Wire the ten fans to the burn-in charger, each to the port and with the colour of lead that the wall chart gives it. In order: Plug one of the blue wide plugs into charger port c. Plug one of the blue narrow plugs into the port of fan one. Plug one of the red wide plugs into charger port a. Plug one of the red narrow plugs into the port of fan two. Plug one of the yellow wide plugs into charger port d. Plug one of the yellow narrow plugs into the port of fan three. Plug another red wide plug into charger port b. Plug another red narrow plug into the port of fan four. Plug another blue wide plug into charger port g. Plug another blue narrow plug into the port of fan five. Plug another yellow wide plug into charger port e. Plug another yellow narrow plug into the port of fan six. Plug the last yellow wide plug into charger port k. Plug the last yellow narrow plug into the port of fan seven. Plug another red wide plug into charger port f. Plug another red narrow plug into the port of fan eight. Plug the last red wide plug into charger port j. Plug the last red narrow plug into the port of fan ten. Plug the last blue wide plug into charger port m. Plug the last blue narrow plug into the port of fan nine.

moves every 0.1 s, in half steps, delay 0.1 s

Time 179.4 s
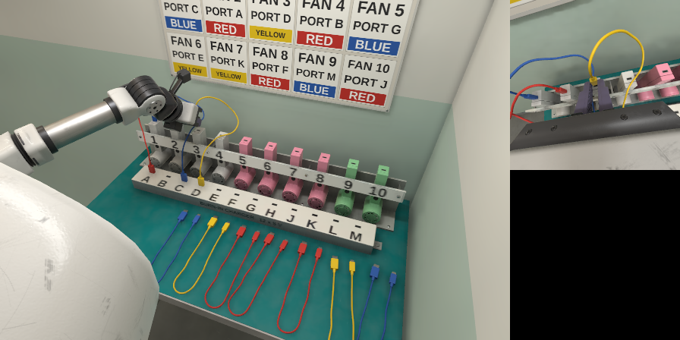C540 R454624451527570567593499464012e374592348

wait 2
R499506502
R499510502499500502500
R499512502498502503500
R499512502498502503500
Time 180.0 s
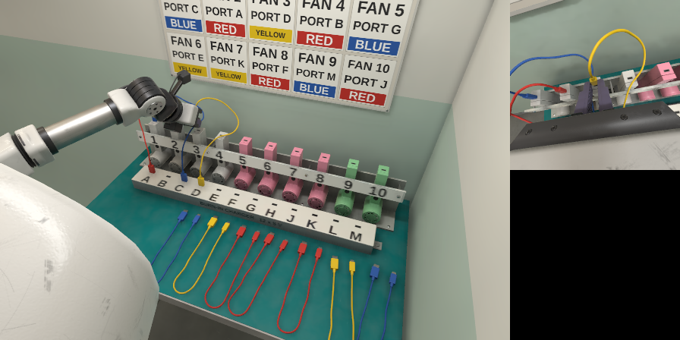C540 R454626451526570566593500464012e375592349

R496512502496500502500
R497512501
R499510502
R499512502500500500500
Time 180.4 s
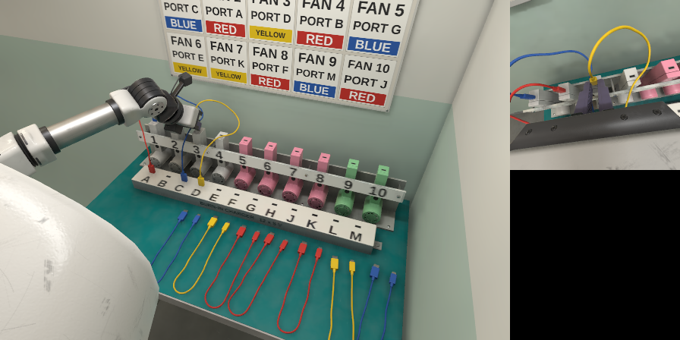C540 R453627451526572565593500463012e375592349

R502514501
R503516502
R503518502
R501518503
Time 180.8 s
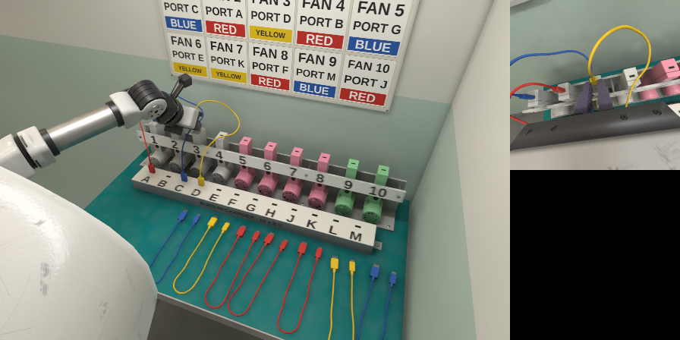C540 R454628451526571566593500463012e375593349

hold
hold
R501520503
R501522503
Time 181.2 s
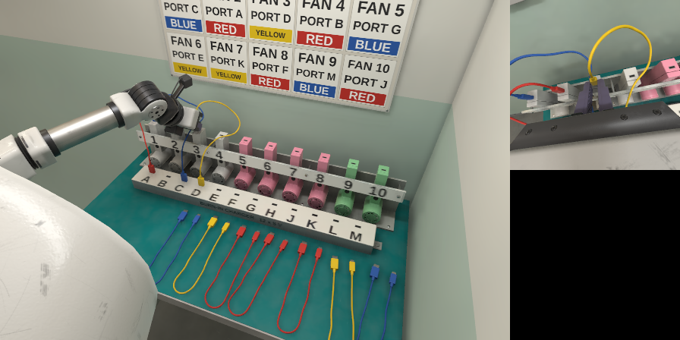C540 R454628451526570566593500463012e375593349

R501524503
R501524503
hold
hold
R500510500
